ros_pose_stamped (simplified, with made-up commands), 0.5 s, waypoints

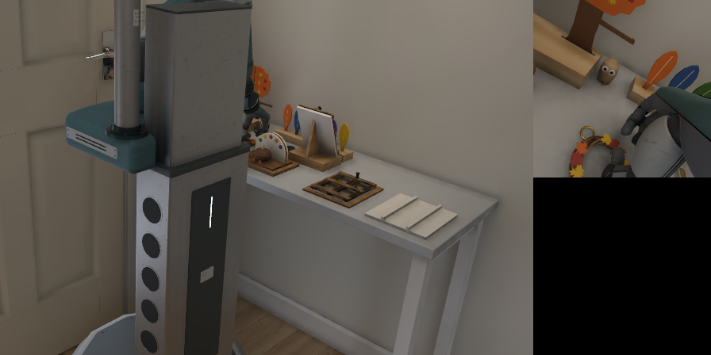R 112 -481 18, 18 -3 -98, -18 -98 -1, 11, tips 17 28 106, 18 66 108, 6 43 74. Base. Camera -1061 1007 681, 55 -74 -39, -78 -62 9
pose: {position: {x: 0.1119, y: -0.4806, z: 0.0180}, orientation: {x: 0.992, y: -0.090, z: 0.091, w: 0.005}}
gripper: {position: 0.0111}
thumb: {thumb_x: 0.0172, thumb_y: 0.0283, thumb_z: 0.1061}
index: {index_x: 0.0175, index_y: 0.0656, index_z: 0.1076}
middle: {middle_x: 0.0065, middle_y: 0.0432, middle_z: 0.0740}
base: {forward: 0.0000, left: 0.0000, turn_left: 0.000}

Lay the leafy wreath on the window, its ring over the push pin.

pose: {position: {x: 0.1176, y: -0.4865, z: -0.0048}, orientation: {x: 0.992, y: -0.087, z: 0.094, w: 0.006}}
gripper: {position: 0.0115}
thumb: {thumb_x: 0.0172, thumb_y: 0.0283, thumb_z: 0.1060}
middle: {middle_x: 0.0065, middle_y: 0.0432, middle_z: 0.0742}
base: {forward: -0.0001, left: 0.0000, turn_left: 0.000}
